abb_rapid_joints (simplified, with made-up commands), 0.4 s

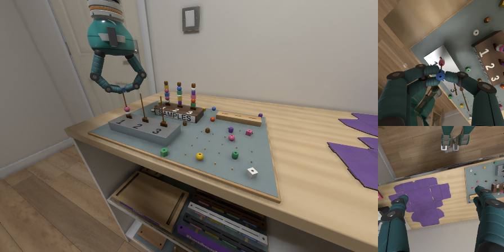R joints 134 73 -67 108 127 -110 -16, 371 -172 388, 0 0 -100, 0 100 0, 126, tips 0 -75 146, 12 74 147, -12 74 147. L joints 58 106 -43 125 -80 79 13, 358 382 109, -5 1 -100, 89 -45 -4, 7, tips 0 14 129, 12 -11 130, -12 -9 131. Torso joints 431. Base. Head 34 29. Camera 178 51 192, 73 49 -48, 56 -83 0
T_ROB_R: MoveAbsJ [133.8,72.9,-66.6,107.7,127.5,-109.6,-16.2], v10, fine, tool0;
T_ROB_R: g_MoveTo 126.1;
T_ROB_R: Set_thumb [0.0,-74.9,145.6];
T_ROB_R: Set_index [11.5,73.7,146.7];
T_ROB_R: Set_middle [-11.5,73.7,146.7];
T_ROB_L: MoveAbsJ [58.3,105.7,-42.8,125.3,-79.5,79.4,13.4], v10, fine, tool0;
T_ROB_L: g_MoveTo 6.6;
T_ROB_L: Set_thumb [0.0,14.0,129.3];
T_ROB_L: Set_index [11.5,-10.7,130.3];
T_ROB_L: Set_middle [-11.5,-8.6,130.6];
Set_torso [430.6];
Set_base [0.0,0.0,0.0];
Set_head [34.0,28.9];

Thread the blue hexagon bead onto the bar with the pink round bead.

T_ROB_R: Set_index [11.5,73.6,146.8];
T_ROB_R: Set_middle [-11.5,73.6,146.8];
T_ROB_L: MoveAbsJ [55.4,103.4,-44.7,125.3,-84.1,76.0,19.1], v100, fine, tool0;
T_ROB_L: g_MoveTo 4.0;
T_ROB_L: Set_thumb [0.0,12.6,128.8];
T_ROB_L: Set_index [11.5,-9.8,129.8];
T_ROB_L: Set_middle [-11.5,-7.0,130.0];
